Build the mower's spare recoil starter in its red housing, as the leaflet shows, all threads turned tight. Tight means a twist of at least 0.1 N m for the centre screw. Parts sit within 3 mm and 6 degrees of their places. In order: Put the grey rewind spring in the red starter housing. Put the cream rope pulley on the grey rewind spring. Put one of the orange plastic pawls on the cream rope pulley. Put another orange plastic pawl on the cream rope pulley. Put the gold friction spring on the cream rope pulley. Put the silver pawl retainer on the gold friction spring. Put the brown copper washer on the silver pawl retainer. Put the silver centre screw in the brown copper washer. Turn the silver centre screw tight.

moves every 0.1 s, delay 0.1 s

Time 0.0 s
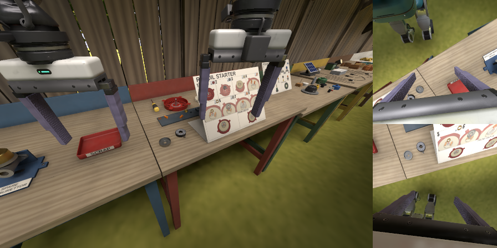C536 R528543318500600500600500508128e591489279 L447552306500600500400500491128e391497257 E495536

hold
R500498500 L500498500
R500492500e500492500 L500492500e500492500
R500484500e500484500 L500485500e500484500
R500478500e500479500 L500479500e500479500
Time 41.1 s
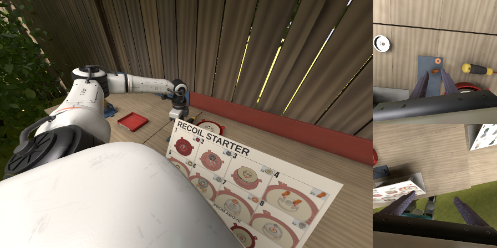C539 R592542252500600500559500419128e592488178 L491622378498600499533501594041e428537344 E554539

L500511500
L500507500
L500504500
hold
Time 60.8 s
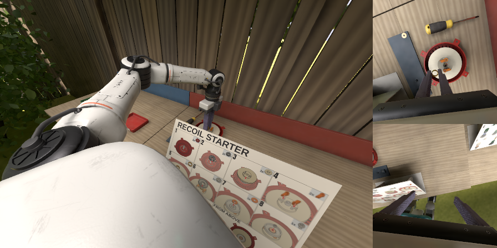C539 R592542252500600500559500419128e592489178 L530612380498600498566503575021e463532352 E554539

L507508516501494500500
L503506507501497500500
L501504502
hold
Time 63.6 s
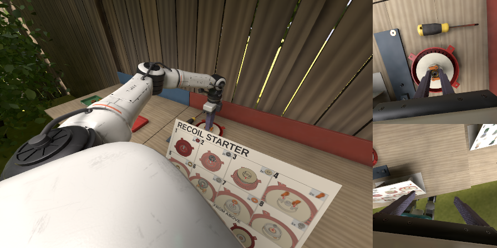C539 R592542252500600500559500419128e592489178 L534620388498600499558502582027e472536352 E554539

hold
L500498500
L500495500
L500490500e499492499
L499485500500500500540
L494481497500500500540
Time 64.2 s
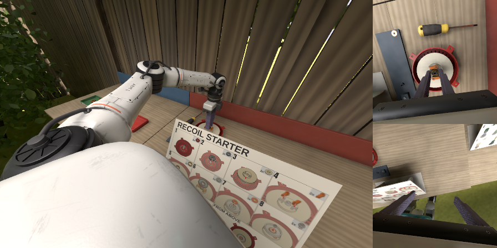C539 R592542252500600500559500419128e592489178 L533617388498600499557502582027e471533351 E554539

L486481494500500500540
L476485489500500500537
L467491485
L460497481
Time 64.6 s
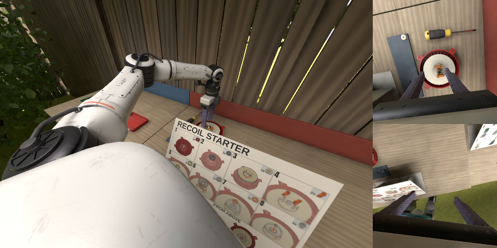C539 R592541252500600500559500419128e592488178 L528609385498600500557501582067e463529352 E554539

L455500479
L453501478
L453502478
L453502478
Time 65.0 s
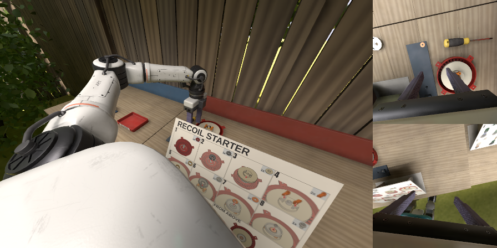C539 R592541252500600500559500419128e592488178 L508608376498600500557501582074e440532349 E554539

L453502478
L453501478
L453501478
L453502478e460522467
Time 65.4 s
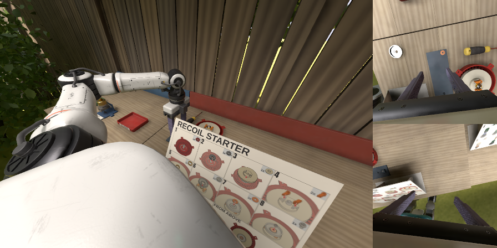C539 R592541252500600500559500419128e592488178 L488609366499600500557501582074e418540339 E554539

L453502478e463525463
L453502478e467523460
L454503479e470520457
L457507480e474509458
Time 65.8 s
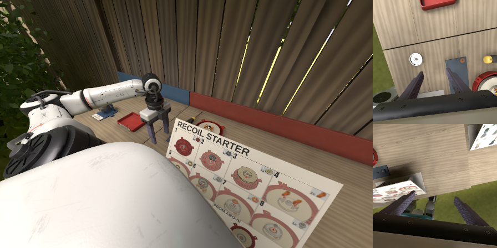C539 R592542252500600500559500419128e592488178 L467609356499600500557501582074e401551322 E554539

L463511483e478502461
L472516487e484499469
L482518492e491502479
L490517496
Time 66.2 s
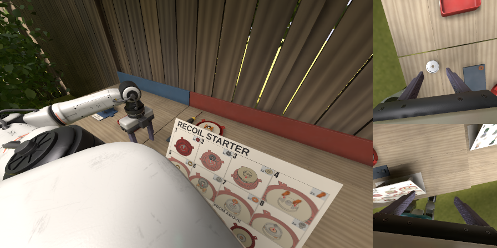C539 R592542252500600500559500419128e592489178 L451614349498600500557501582074e392553305 E554539

L497513499
L499507500
L500502500
hold
